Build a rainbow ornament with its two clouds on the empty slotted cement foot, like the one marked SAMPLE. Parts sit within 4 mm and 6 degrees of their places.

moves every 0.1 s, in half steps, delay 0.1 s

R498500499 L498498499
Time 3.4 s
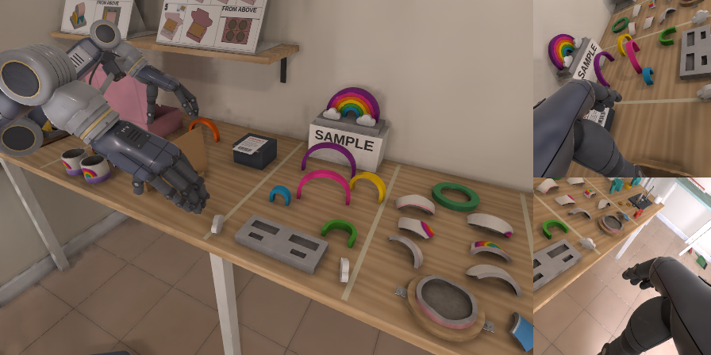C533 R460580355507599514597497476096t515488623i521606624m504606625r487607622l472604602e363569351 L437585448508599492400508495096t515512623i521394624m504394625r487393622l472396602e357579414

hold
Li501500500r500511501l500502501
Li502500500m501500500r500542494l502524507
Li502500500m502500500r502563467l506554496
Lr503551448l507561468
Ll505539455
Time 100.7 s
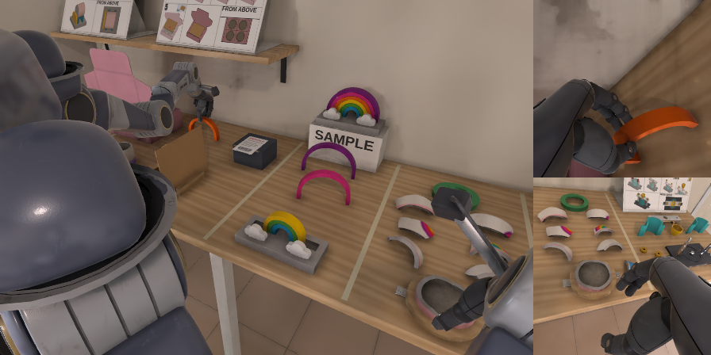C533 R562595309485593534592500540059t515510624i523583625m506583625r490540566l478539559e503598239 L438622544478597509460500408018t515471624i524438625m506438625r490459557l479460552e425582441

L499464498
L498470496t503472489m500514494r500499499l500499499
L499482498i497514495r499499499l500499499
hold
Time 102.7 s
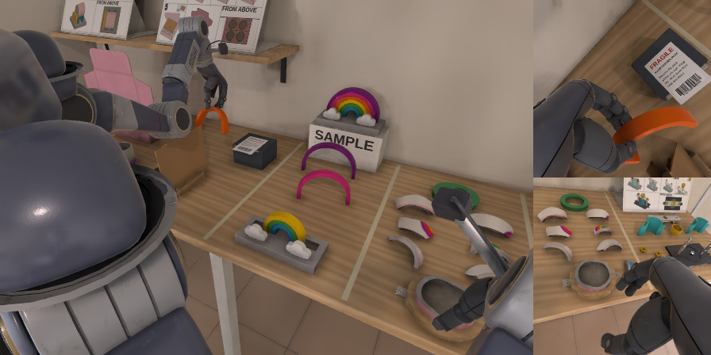C533 R562595309485593534592500540059t515510624i523583625m506583625r490540566l478539559e503598239 L458595496478592467442460429018t514471624i523438625m507438625r490457555l478459551e438582437

L525494458496504495500e587486454
L519500465497504497500e560490464
L516498468498504496500e545492469
L515498471e545488469
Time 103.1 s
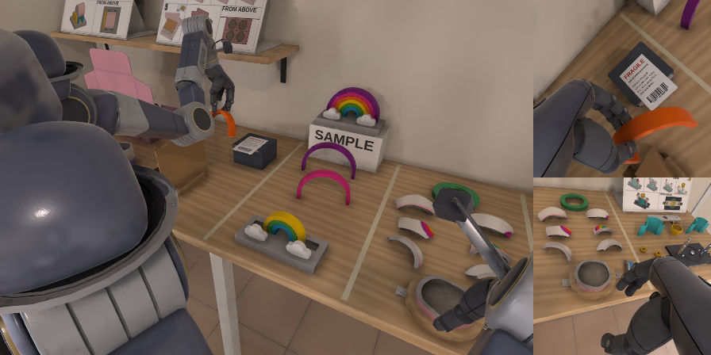C533 R562595309485593534592500540059t515510624i523583625m506583625r490540566l478539559e503598239 L464594486480591465438461432018t514471624i523438625m507438625r490457555l478459551e453581428

L517498470499502498500e542488468
L532498450504506494500e548502450
L550500427509506487500e553518423
L558506414513506485500e545536410
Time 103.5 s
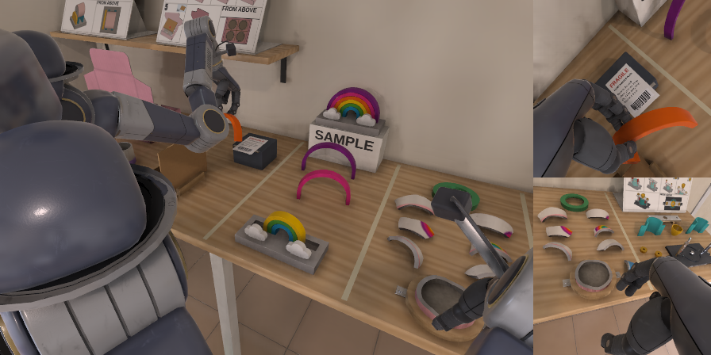C533 R562595309485593534592500540059t515510624i523583625m506583625r490540566l478539559e503598239 L472595475485594469433467433018t514471624i523438625m507438625r490457555l478459551e466582414

L559508412518504485500e529546404
L559510412520502486500e516554399
L557512413521502488500e502556398
L557514413522500490500e491556397
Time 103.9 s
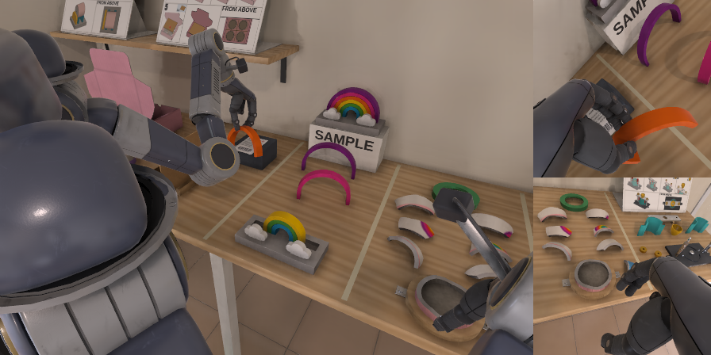C533 R562595309485593534592500540059t515510624i523583625m506583625r490540566l478539559e503598239 L485597458494598482430483431018t514471624i523438625m507438625r490457555l478459551e470590398

L557512413523498492500e478554398
L554510410518496496500e467548407
L550508407515494500500e464538420
L547506406511492506500e469526431
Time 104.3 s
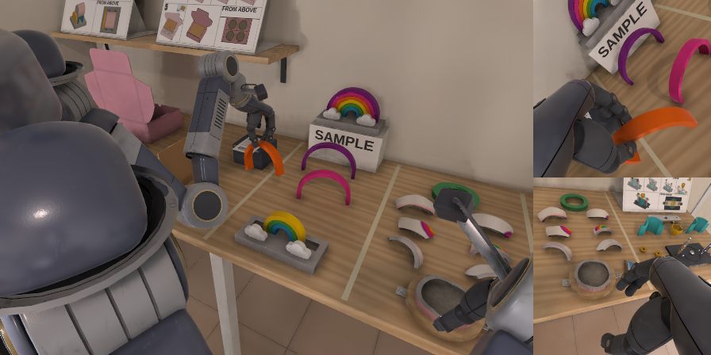C533 R562595309485593534592500540059t515510624i523583625m506583625r490540566l478539559e503598239 L498600439498600498431498428018t514471624i523438625m507438625r490457555l478459551e465603375

L546502407509490511500e479514444
L543500406507488515500e489500452
L540500403501486517500e500490456
L535502403498484521500e511478451
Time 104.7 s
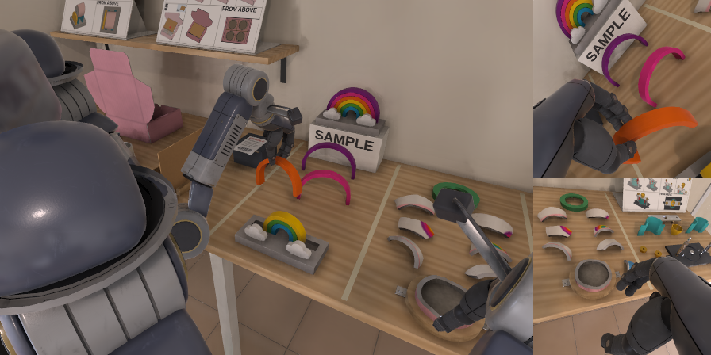C533 R562595309485593534592500540059t515510624i523583625m506583625r490540566l478539559e503598239 L508601417489599505437497422018t514471624i523438625m507438625r490457555l478459551e460606362

L531508405495484524500e517464435
L521526425494486520500e504466432
L507542448496490515500e490480443
L499546474497496508500e483498468
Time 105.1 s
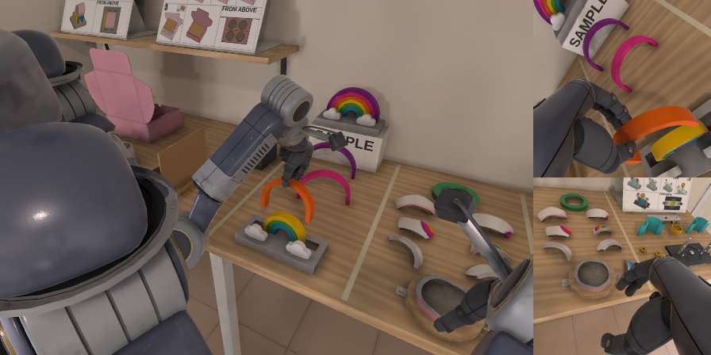C533 R562595309485593534592500540059t515510624i523583625m506583625r490540566l478539559e503598239 L514605399473596500448486416018t514471624i523438625m507438625r490457555l478459551e461600348

L497538493e484510490
L496524502
hold
hold
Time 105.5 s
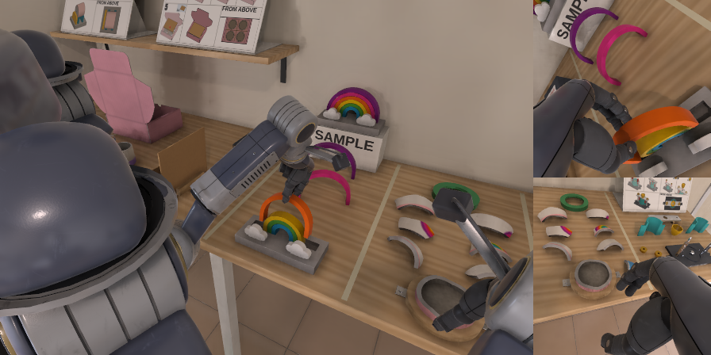C533 R562595309485593534592500540059t515510624i523583625m506583625r490540566l478539559e503598239 L514612396471596499449484415018t514471624i523438625m507438625r490457555l478459551e458601344

hold
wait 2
L496498502
L495498504
hold
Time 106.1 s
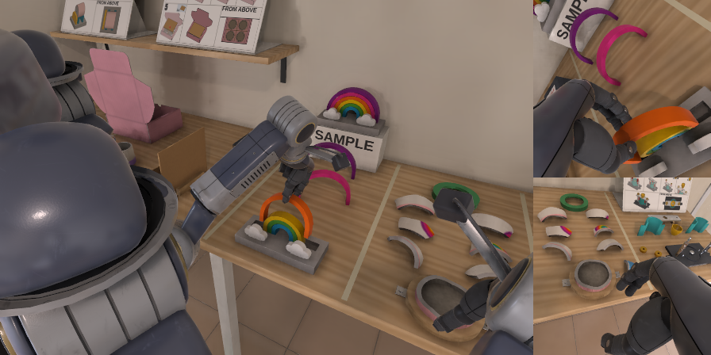C533 R562595309485593534592500540059t515510624i523583625m506583625r490540566l478539559e503598239 L514612397471596499449484415018t514471624i523438625m507438625r490457555l478459551e458601344

hold
L495498502
hold
L496508502
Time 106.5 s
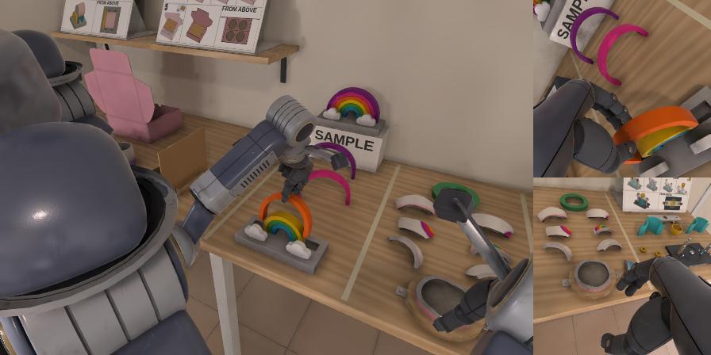C533 R562595309485593534592500540059t515510624i523583625m506583625r490540566l478539559e503598239 L513612397471596499449484415018t514471624i523438625m507438625r490457555l478459551e458601345

L496520502
L496524502502500499500
L498522501
L497518499500500500500
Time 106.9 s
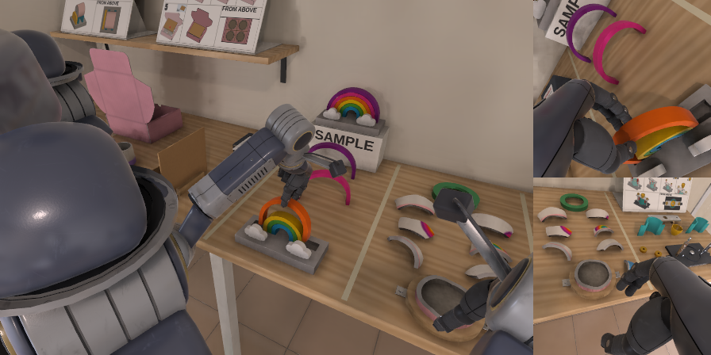C533 R562595309485593534592500540059t515510624i523583625m506583625r490540566l478539559e503598239 L513617397471596500449484415018t514471624i523438625m507438625r490457555l478459551e455604345

L497512499
L498508501
L498504501i499514495m498515493
L497502503
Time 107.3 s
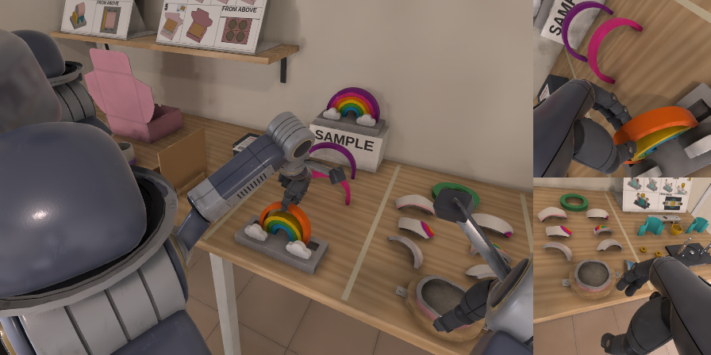C533 R562595309485593534592500540059t515510624i523583625m506583625r490540566l478539559e503598239 L513620397471596499449484415018t514471624i523438625m506438625r490457555l478459551e454605345

L500500504
L501500506
L500500504504500498500
L494502496510500493500
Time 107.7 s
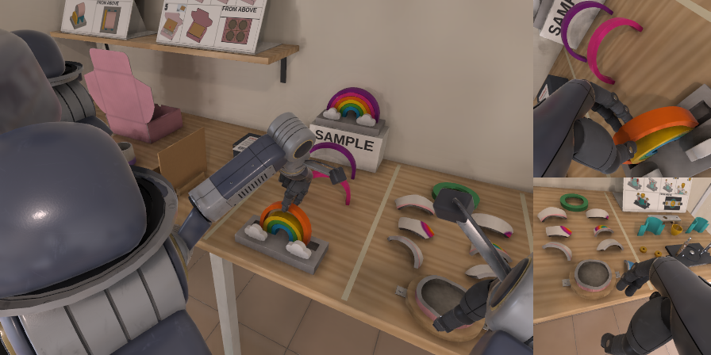C533 R562595309485593534592500540059t515510624i523583625m506583625r490540566l478539559e503598239 L514620398471596500449485415018t514471624i524438625m505438625r490457555l478459551e454605346

L489504485517500488500
L485506481521500488500
L485506482519500489500
L491506491512500492500
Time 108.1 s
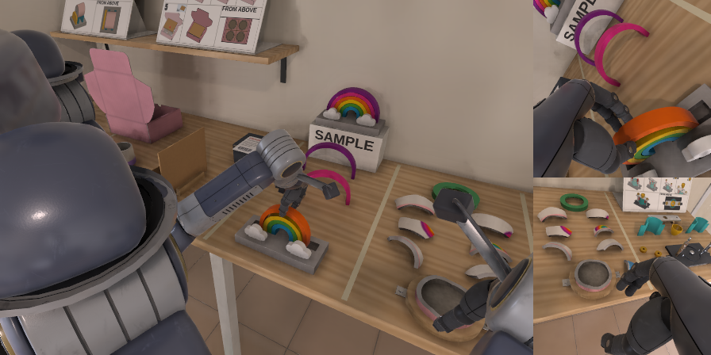C533 R562595309485593534592500540059t515510624i523583625m506583625r490540566l478539559e503598239 L512622395480597514449501414018t514471624i524438625m505438625r490457555l478459551e444612346

L497504497
hold
L498500501
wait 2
Lt501486496i499507498m501507497
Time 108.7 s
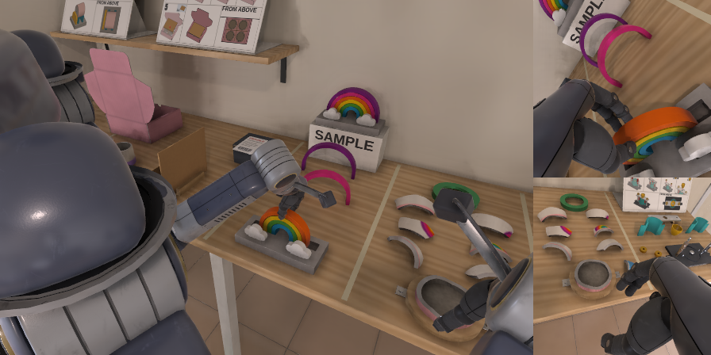C533 R562595309485593534592500540059t515510624i523583625m506583625r490540566l478539559e503598239 L512622395481597516449504414018t514472624i524438625m505438625r490457555l478459551e443613346

Lt499500500i500501500m500501500
Lt500501500i500498500m500499500
Lt500502500i500497500m499497500
Lt500503500i500496500m499496500
Lt501507500i500492500m500491500r500501502l500501501
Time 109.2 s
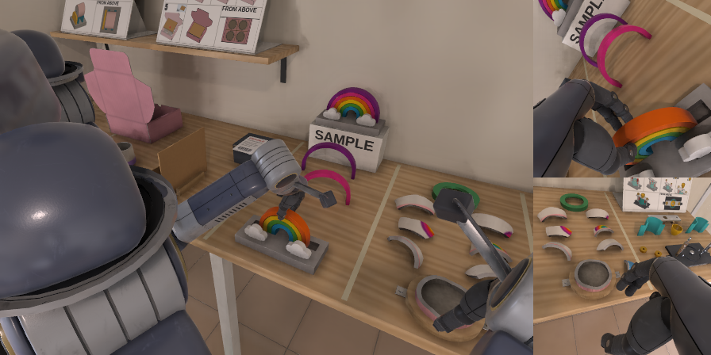C533 R562595309485593534592500540059t515510624i523583625m506583625r490540566l478539559e503598239 L512623395481597516449504414024t514475624i525435625m504435625r490457555l478459551e443613346

Lt501514500i500484500m501484500r500502506l501502505
Lt501514500i499484500m501484500r500501505l500501504
Lt500509500m501489500r500501503l501502504
Lt500504500r500501505l500501504
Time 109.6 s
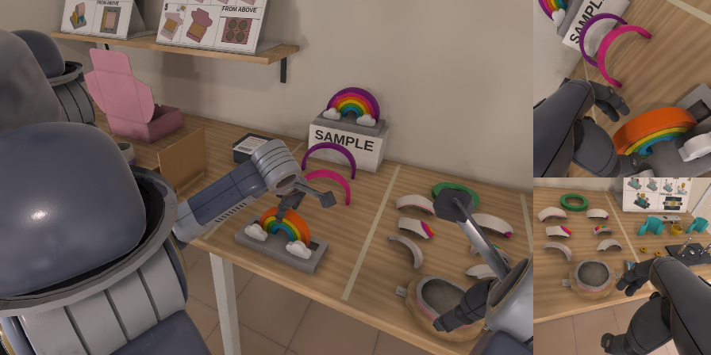C533 R562595309485593534592500540059t515510624i523583625m506583625r490540566l478539559e503598239 L512623395481597516449504414054t515488624i524419626m505419625r490459560l478460555e443613346

Lm501499500
Lr500500504l500499503
Ll501500502
hold
hold
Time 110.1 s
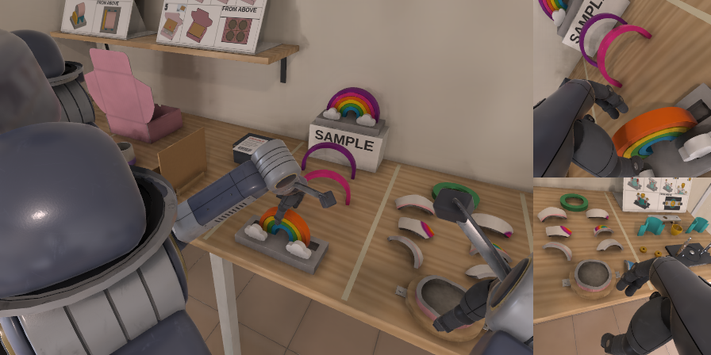C533 R562595309485593534592500540059t515510624i523583625m506583625r490540566l478539559e503598239 L512623395481597516449504414058t515490624i524417625m506417625r490460566l479461560e443613346

hold
L499492498
L501478497
L504464500500498496500
L509456505500496489500
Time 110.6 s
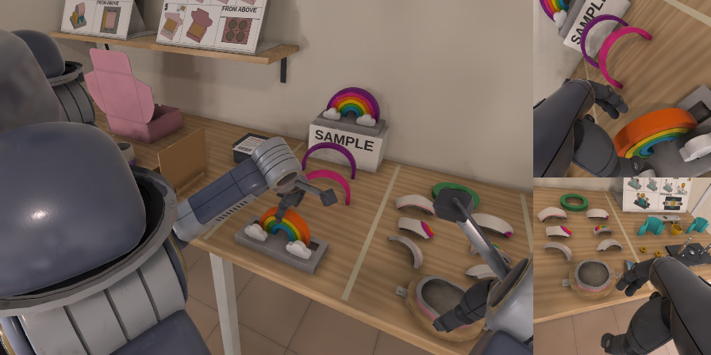C533 R562595309485593534592500540059t515510624i523583625m506583625r490540566l478539559e503598239 L512619394481597516449504414058t515490624i524417625m506417625r490460566l479461560e445611345

L514458520501494482500
L517470543501490473500
L522484558500488467500e507500510
L523494571498490466500
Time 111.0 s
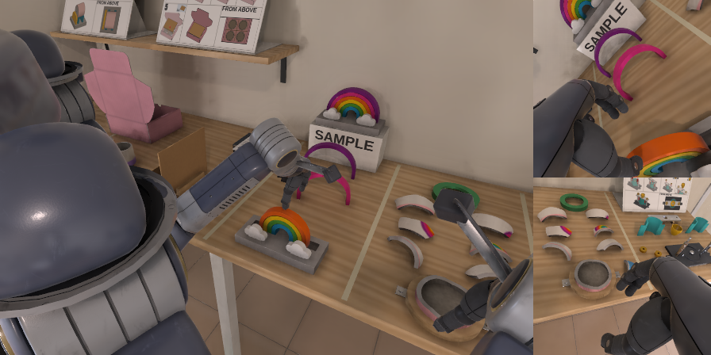C533 R562595309485593534592500540059t515510624i523583625m506583625r490540566l478539559e503598239 L517612401496599515456512411058t515490624i524417625m506417625r490460566l479461560e448610346

L527498578491490467500
L529500588486490469500
L531500593482490471500
L530500594479490472500
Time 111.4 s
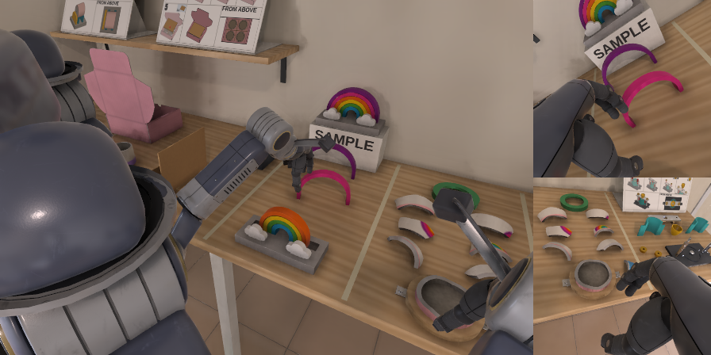C533 R562595309485593534592500540059t515510624i523583625m506583625r490540566l478539559e503598239 L525611419519598508466514407058t515490624i524417625m506417625r490460566l479461560e454608352

L525500590478490475500
L520500579479490477500
L516504559483492481500e535474528
L513512538487494486500
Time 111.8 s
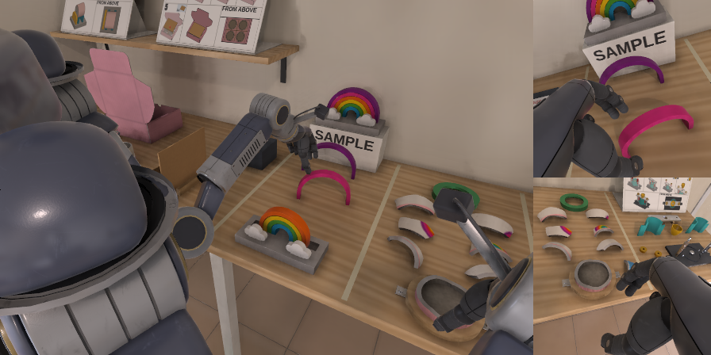C533 R562595309485593534592500540059t515510624i523583625m506583625r490540566l478539559e503598239 L531612437536593494475504403058t515490624i524417625m506417625r490460566l479461560e464602360

L508512518491496491500
L502506505
hold
hold
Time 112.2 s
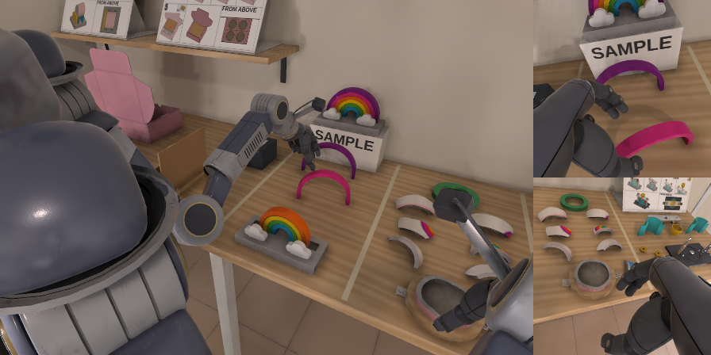C533 R562595309485593534592500540059t515510624i523583625m506583625r490540566l478539559e503598239 L533614440541591490477499403058t515490624i524417625m506417625r490460566l479461560e465601362

hold
L504512498t500491500i500508500m500509500
L510524498t500487500i500512500m500512500
L512532497t500488500i500512500m500512500
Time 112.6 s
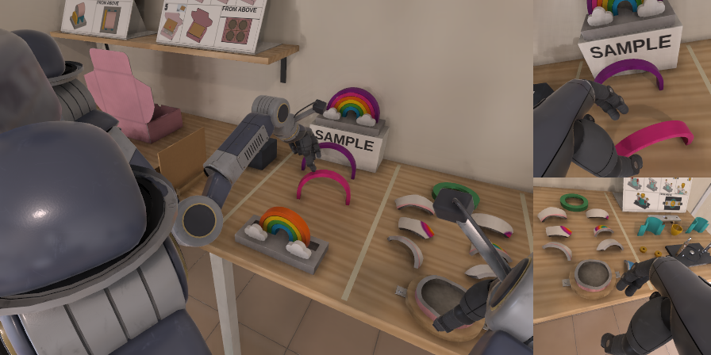C533 R562595309485593534592500540059t515510624i523583625m506583625r490540566l478539559e503598239 L535616440541591490477500403044t515483624i524424626m506424626r490460566l479461560e465602362

L512534497t500490500i500512500m500512500
L512528497t500491500i500512500m500512500
L508518499t500491500i500506500m500506500
L502508499502500499500t500491500i500506499m500505499
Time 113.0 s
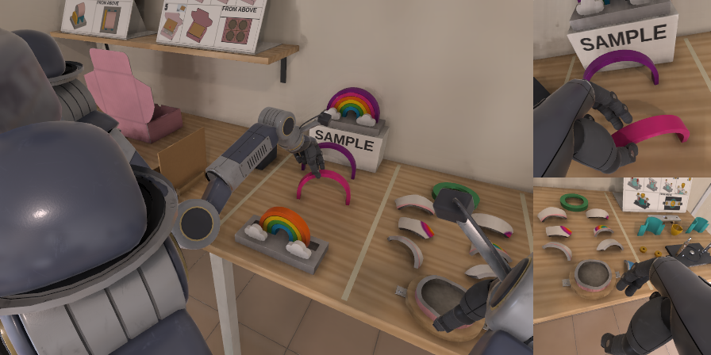C533 R562595309485593534592500540059t515510624i523583625m506583625r490540566l478539559e503598239 L537622439541591490477500403022t515474624i524437626m506437626r490460566l479461560e463603362

Lt501489497i499506498m500506497r500500499l500499499
L498502501t503475491i498514495m499513494r500500497l500500498
Lt504466484i497518493m499517491l501500497
Lt504468485i497517493m499516492r500500497l501500497
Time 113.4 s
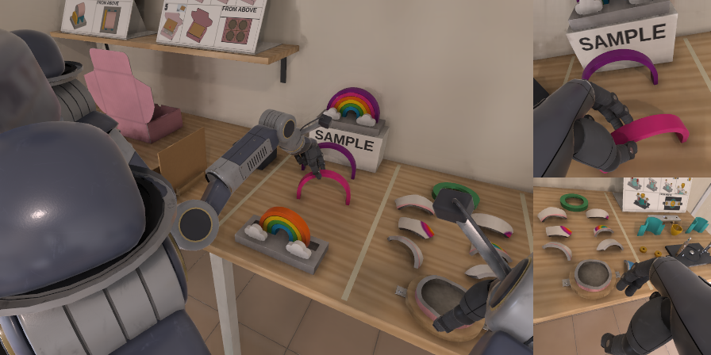C533 R562595309485593534592500540059t515510624i523583625m506583625r490540566l478539559e503598239 L538623439541591491477500403018t515471624i524438625m506438625r491460564l479461558e463604362

Lt504465485i497520493m499519492r500500497
Lt504465484i497520492l500500498
Lr499500497l500500498
Lt504466486i496517493m498517492l500500498
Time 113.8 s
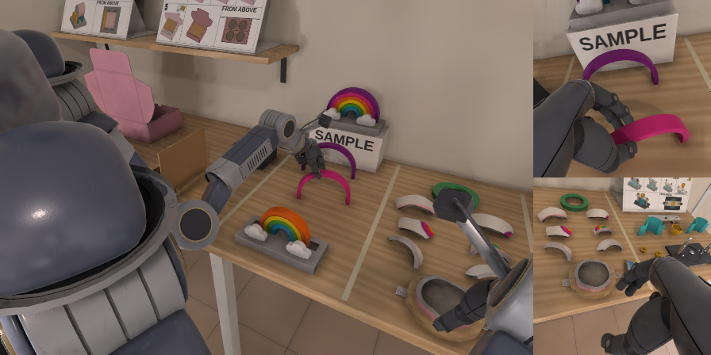C533 R562595309485593534592500540059t515510624i523583625m506583625r490540566l478539559e503598239 L538623439541591491478500403018t515472624i525439625m507439625r490460560l479461555e463604362

Lt503469488i496516494m498515493r500499497l500499498
L497492499t503471489i497515495m499514494l500499498
L496484500t504473490i498514495m500513494r500499498l500499498
L498470501i498514495
L498462501t503475491i498513495m500512494r499499499l500499499
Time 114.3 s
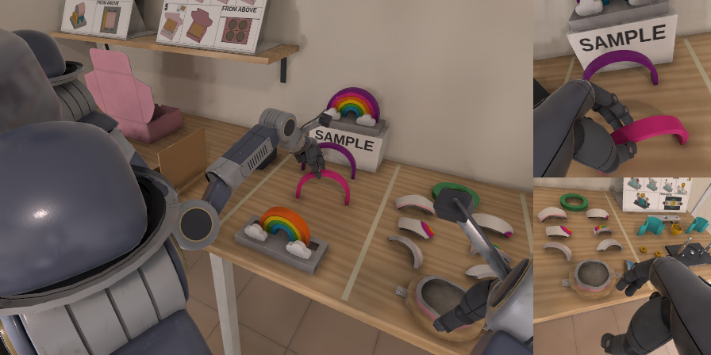C533 R562595309485593534592500540059t515510624i523583625m506583625r490540566l478539559e503598239 L538621439541591491477500403018t515472624i524439626m505439625r490459557l479460552e464603362

L496464502t503476492m500512495
L496472502i498513496r500499499l500499499
L498482501
hold
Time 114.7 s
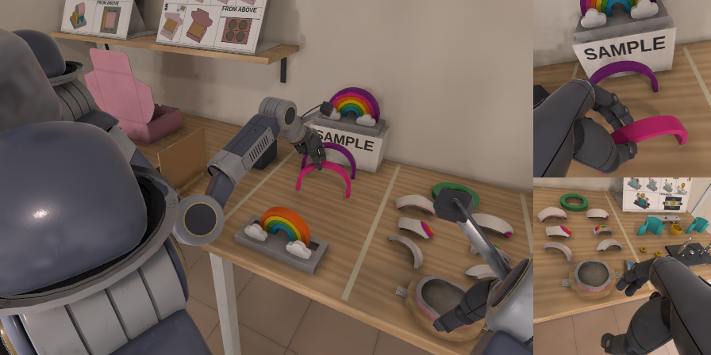C533 R562595309485593534592500540059t515510624i523583625m506583625r490540566l478539559e503598239 L538615439541591491477500403018t515472624i524439625m506439625r490458556l478459551e466601362

hold
hold
L489486490500504500500m500511495r500499500
L479474477500510500500
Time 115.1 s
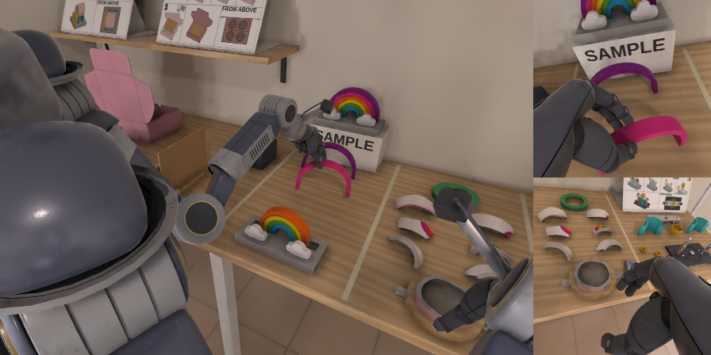C533 R562595309485593534592500540059t515510624i523583625m506583625r490540566l478539559e503598239 L537614439541591491477500403018t515472624i524439626m506439625r490458556l478458551e466600362

L466470458500514500500e489506476
L457472443498516501500
L448472434496518502500
L442472430494516501500
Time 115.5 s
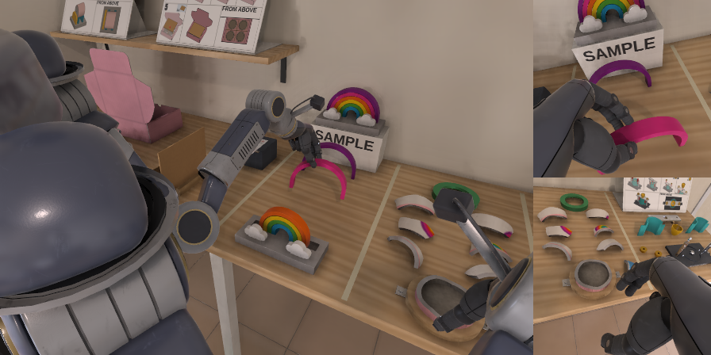C533 R562595309485593534592500540059t515510624i523583625m506583625r490540566l478539559e503598239 L530608428539591486467500406018t515472624i524439626m507439625r490457556l478458551e462603356

L439474429492512501500
L439476429488512503500
L441480428484512503500e487498471
L444490429482512504500e487498471
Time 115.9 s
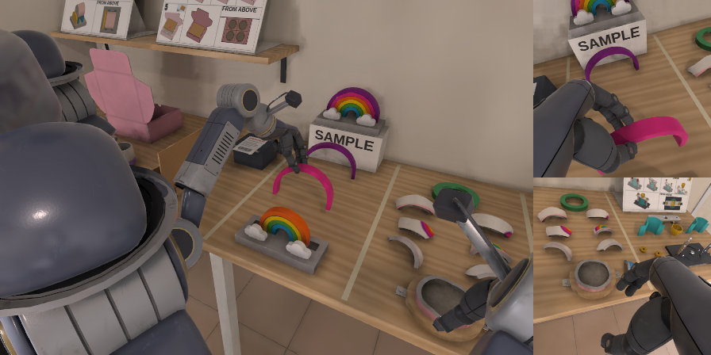C533 R562595309485593534592500540059t515510624i523583625m506583625r490540566l478539559e503598239 L517602412537590476458494410018t515472624i524439626m507439625r490457556l478458551e456605349

L455510444484512503500
L468528464488510503500
L482534484
L492532497496502502500
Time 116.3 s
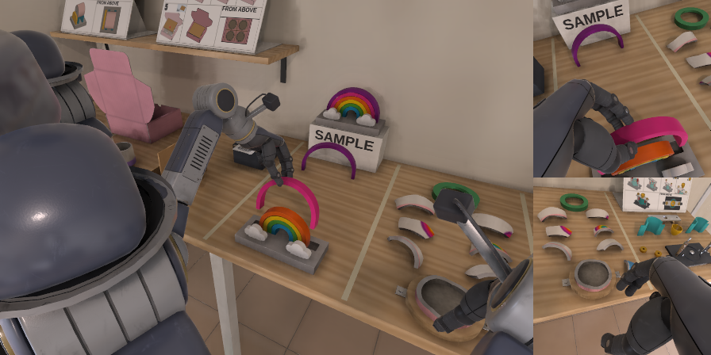C533 R562595309485593534592500540059t515510624i523583625m506583625r490540566l478539559e503598239 L509605401533588465451484414018t515472624i524439626m507439625r490457556l478458551e449609346

L496518500
hold
L498498501
L498498501
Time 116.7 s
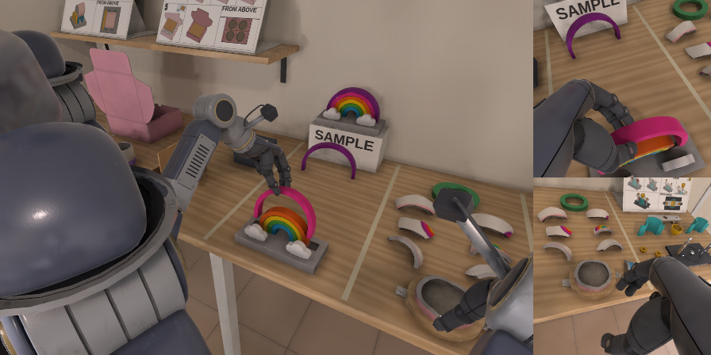C533 R562595309485593534592500540059t515510624i523583625m506583625r490540566l478539559e503598239 L508609400532588464451483415018t515472624i524439626m507439625r490457556l478458551e448610346

L498500501
L496512502499500498500
L496522502
L496526502
L496526502
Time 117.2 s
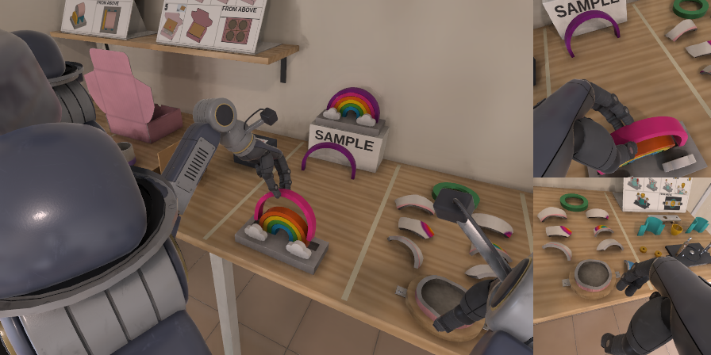C533 R562595309485593534592500540059t515510624i523583625m506583625r490540566l478539559e503598239 L508612401533587464451483415018t515472624i524439626m507439625r490457556l478458551e444613347

L496520500
L498512501
L498508501
L496504502
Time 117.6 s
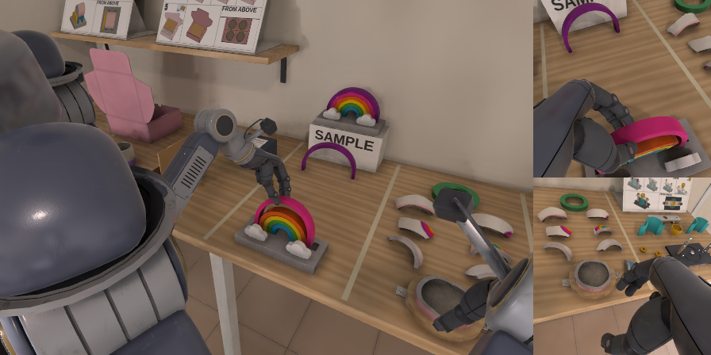C533 R562595309485593534592500540059t515510624i523583625m506583625r490540566l478539559e503598239 L508617401532587464451483415018t515472624i524439626m507439625r490457556l478458551e441615347

L497502503
L501500506
L501500508
L500500504503498497500
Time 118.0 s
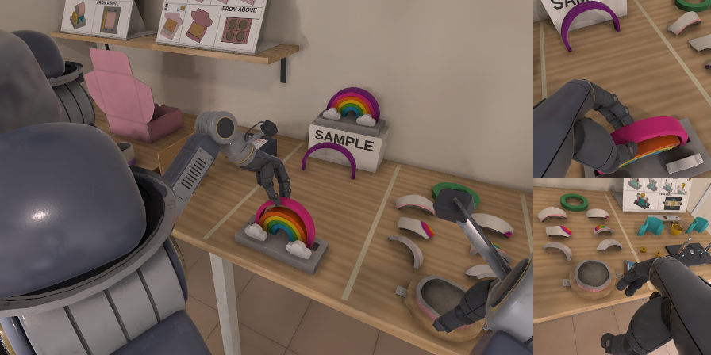C533 R562595309485593534592500540059t515510624i523583625m506583625r490540566l478539559e503598239 L509618401533587464451483415018t515472624i524439626m507439625r490457556l478458551e441615348

L494502492510498493500
L487506482517500490500e424528502
L482506480520500486500
L483506481518500487500
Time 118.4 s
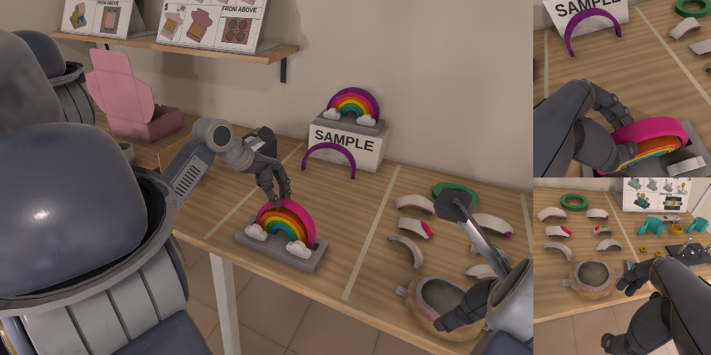C533 R562595309484593534592500540059t515510624i523583625m506583625r490540566l478539559e503598239 L508619400536588471451492413018t515472624i524439626m507439625r490457556l478458551e432618348

L491504491510500493500
L497504497
L497502499500500500500
hold
